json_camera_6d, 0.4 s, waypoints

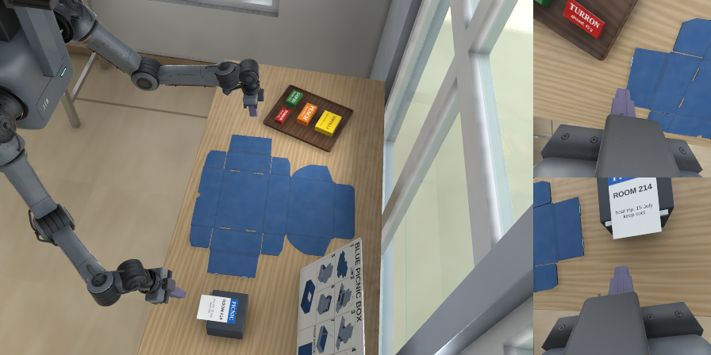R -264 355 1520, 49 43 76, -5 89 -46, 0. L -50 -246 1903, 6 58 82, -10 82 -57, 0. Base. Camera 2324, 4 -57 -82
{"right": {"position": [-0.264, 0.355, 1.520], "rotation": [0.872, -0.186, -0.454, -0.051, 0.886, -0.461], "gripper": 0.000}, "left": {"position": [-0.050, -0.246, 1.903], "rotation": [0.994, 0.045, -0.103, -0.096, 0.816, -0.570], "gripper": 0.000}, "base": [0.000, 0.000, 0.000]}

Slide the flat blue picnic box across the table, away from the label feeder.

{"right": {"position": [-0.206, 0.306, 1.558], "rotation": [0.946, -0.099, -0.310, -0.083, 0.847, -0.525], "gripper": 0.000}, "left": {"position": [-0.051, -0.227, 1.934], "rotation": [0.994, 0.045, -0.103, -0.096, 0.816, -0.570], "gripper": 0.000}, "base": [0.000, 0.000, 0.000]}
